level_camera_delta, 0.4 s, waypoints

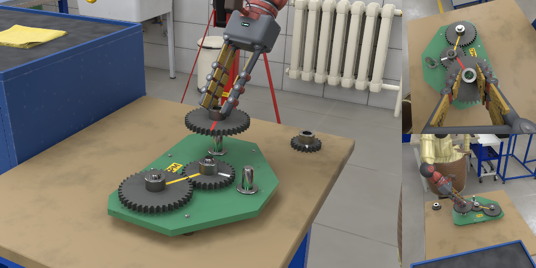R 36 345 867, -41 79 -45, -73 0 68, 33. Camera 480, 0 43 90, 100 0 0

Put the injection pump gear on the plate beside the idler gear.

R504506498499499500468
